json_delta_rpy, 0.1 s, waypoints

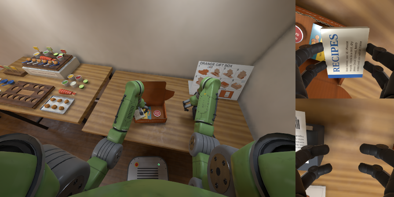R 463 -316 975, 0 5 -100, 1 100 5, 45, tips 18 -31 130, 18 31 130, -18 31 130, -18 -30 131. L 432 66 983, 0 1 -100, -36 93 1, 65, tips 18 41 143, 18 -40 141, -18 -39 141, -18 42 143. Base. Head 0 54. Camera 105 -1 1609, 58 0 -81, 0 -100 0

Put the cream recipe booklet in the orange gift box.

{"right": {"thumb": {"thumb_x": 0.0, "thumb_y": 0.0, "thumb_z": -0.1}, "index": {"index_x": 0.0, "index_y": 0.0, "index_z": -0.2}, "middle": {"middle_x": 0.0, "middle_y": 0.1, "middle_z": -0.1}, "ring": {"ring_x": 0.0, "ring_y": -0.7, "ring_z": -0.4}}, "left": {"position": {"x": 10.0, "y": -51.3, "z": 0.2}, "rotation": {"roll": -0.5, "pitch": 0.1, "yaw": -12.8}, "grip": 0.40, "thumb": {"thumb_x": 0.0, "thumb_y": -9.1, "thumb_z": -1.5}, "index": {"index_x": 0.0, "index_y": 13.3, "index_z": -1.8}, "middle": {"middle_x": 0.0, "middle_y": 12.2, "middle_z": -2.2}, "ring": {"ring_x": 0.0, "ring_y": -15.1, "ring_z": -2.0}}, "base": {"forward": 0.0, "left": -0.1, "turn_left": 0.0}, "head": {"pan": 0.4, "tilt": -0.2}}
